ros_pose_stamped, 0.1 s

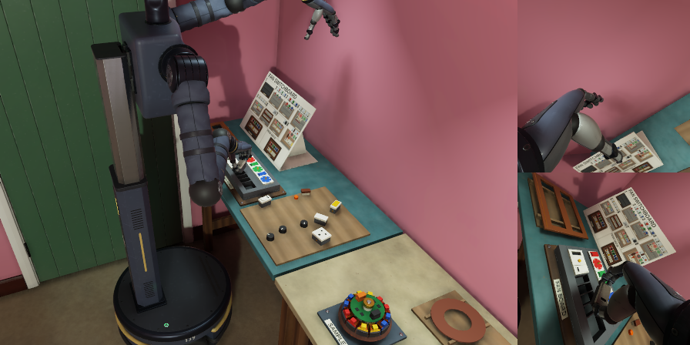R 298 -73 901, 20 -3 -98, 73 67 12, 36, tips 16 21 124, 24 72 125, 7 73 125, -11 43 56, -22 42 51. L 607 -66 1371, 0 0 -100, -100 0 0, 96, tips 15 12 123, 21 -106 124, 4 -106 125, -13 -107 122, -28 -104 102. Base. Camera -242 -1384 1853, 35 74 -57, 91 -41 3
right_pose: {position: {x: 0.2977, y: -0.0729, z: 0.9013}, orientation: {x: 0.404, y: 0.909, z: 0.025, w: 0.097}}
right_gripper: {position: 0.0364}
right_thumb: {thumb_x: 0.0156, thumb_y: 0.0211, thumb_z: 0.1240}
right_index: {index_x: 0.0237, index_y: 0.0724, index_z: 0.1252}
right_middle: {middle_x: 0.0066, middle_y: 0.0725, middle_z: 0.1248}
right_ring: {ring_x: -0.0105, ring_y: 0.0433, ring_z: 0.0557}
right_little: {little_x: -0.0220, little_y: 0.0419, little_z: 0.0510}
left_pose: {position: {x: 0.6067, y: -0.0660, z: 1.3714}, orientation: {x: 0.707, y: -0.707, z: -0.001, w: 0.000}}
left_gripper: {position: 0.0960}
left_thumb: {thumb_x: 0.0151, thumb_y: 0.0120, thumb_z: 0.1231}
left_index: {index_x: 0.0211, index_y: -0.1057, index_z: 0.1242}
left_middle: {middle_x: 0.0040, middle_y: -0.1062, middle_z: 0.1253}
left_ring: {ring_x: -0.0125, ring_y: -0.1069, ring_z: 0.1215}
left_little: {little_x: -0.0281, little_y: -0.1044, little_z: 0.1022}
base: {forward: 0.0000, left: 0.0000, turn_left: 0.000}

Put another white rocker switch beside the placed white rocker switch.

right_pose: {position: {x: 0.3016, y: -0.0471, z: 0.8964}, orientation: {x: 0.550, y: 0.826, z: 0.004, w: 0.121}}
right_gripper: {position: 0.0212}
right_thumb: {thumb_x: 0.0176, thumb_y: 0.0471, thumb_z: 0.1170}
right_index: {index_x: 0.0224, index_y: 0.0594, index_z: 0.1222}
right_middle: {middle_x: 0.0052, middle_y: 0.0605, middle_z: 0.1207}
right_ring: {ring_x: -0.0107, ring_y: 0.0436, ring_z: 0.0554}
right_little: {little_x: -0.0213, little_y: 0.0411, little_z: 0.0517}
left_pose: {position: {x: 0.6066, y: -0.0654, z: 1.3714}, orientation: {x: 0.707, y: -0.707, z: 0.000, w: 0.000}}
base: {forward: 0.0000, left: -0.0001, turn_left: 0.000}
